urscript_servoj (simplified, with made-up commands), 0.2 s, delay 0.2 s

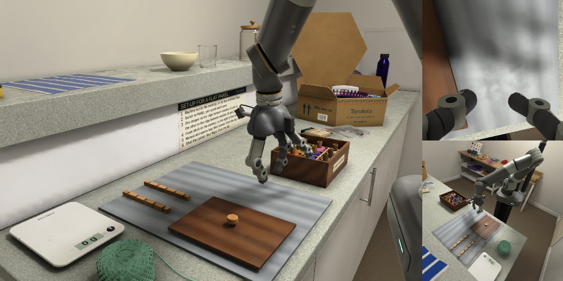R joints -41 35 -78 128 22 57 43, 410 -193 112, -5 -10 -99, -47 -88 11, 35, tips 0 -30 176, 30 125 157, 0 28 178, -30 125 157. Torso joints 803. Base. Camera 285 567 442, 33 -89 -31, -94 -35 -1
servoj([-0.7207, 0.6047, -1.3567, 2.2393, 0.3886, 0.9971, 0.7458])
rq_move(196)
set_thumb([0.000, -0.030, 0.176])
set_index([0.030, 0.125, 0.157])
set_middle([0.000, 0.028, 0.178])
set_ring([-0.030, 0.125, 0.157])
set_torso([0.803])
set_base([0.000, 0.000, 0.0000])

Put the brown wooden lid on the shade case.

servoj([-0.9133, 0.6045, -1.3134, 2.2315, 0.4094, 1.0081, 0.8117])
set_index([0.030, 0.124, 0.157])
set_middle([0.000, 0.029, 0.178])
set_ring([-0.030, 0.124, 0.158])
set_base([0.000, 0.000, -0.0005])
